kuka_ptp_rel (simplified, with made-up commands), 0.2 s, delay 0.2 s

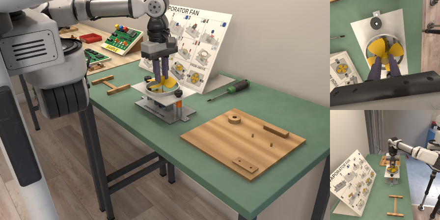R joints -85 106 76 127 69 91 42, 586 112 110, 0 0 -100, -100 -6 0, 20. Torso joints 583. Base. Camera 96 -648 483, 48 73 -48, 82 -57 -6

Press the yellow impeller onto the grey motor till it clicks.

PTP_REL {A1 0.05, A2 -0.24, A3 0.54, A4 0.25, A5 0.51, A6 -0.33, A7 -0.13}
GRIP(9.7)
